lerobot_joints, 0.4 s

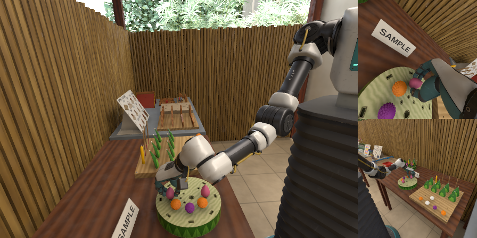R joints 34 -3 49 -41 -69 57, 574 -295 49, -15 -13 -98, 65 -76 1, 25, tips 15 25 124, 24 65 125, 6 66 125, -10 43 56, -22 42 51. Torso joints 448. Base. Camera 788 150 493, -48 -81 -33, -85 52 -4
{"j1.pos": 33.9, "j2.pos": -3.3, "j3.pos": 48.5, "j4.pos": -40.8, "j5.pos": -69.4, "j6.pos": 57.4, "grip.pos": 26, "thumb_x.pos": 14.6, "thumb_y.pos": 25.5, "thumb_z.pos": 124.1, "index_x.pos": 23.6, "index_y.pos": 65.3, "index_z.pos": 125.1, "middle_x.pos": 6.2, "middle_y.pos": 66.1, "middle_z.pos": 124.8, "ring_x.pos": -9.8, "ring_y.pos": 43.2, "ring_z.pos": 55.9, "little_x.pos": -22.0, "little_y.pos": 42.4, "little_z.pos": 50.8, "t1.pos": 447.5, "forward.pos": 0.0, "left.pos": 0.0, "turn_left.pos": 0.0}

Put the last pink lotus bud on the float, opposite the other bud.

{"j1.pos": 34.0, "j2.pos": -3.3, "j3.pos": 48.2, "j4.pos": -40.8, "j5.pos": -69.2, "j6.pos": 57.6, "grip.pos": 25, "thumb_x.pos": 14.9, "thumb_y.pos": 25.1, "thumb_z.pos": 124.5, "index_x.pos": 23.6, "index_y.pos": 66.0, "index_z.pos": 125.1, "middle_x.pos": 6.3, "middle_y.pos": 67.2, "middle_z.pos": 124.8, "ring_x.pos": -10.0, "ring_y.pos": 42.6, "ring_z.pos": 55.8, "little_x.pos": -21.7, "little_y.pos": 42.4, "little_z.pos": 50.7, "t1.pos": 447.5, "forward.pos": 0.1, "left.pos": -0.1, "turn_left.pos": 0.0}
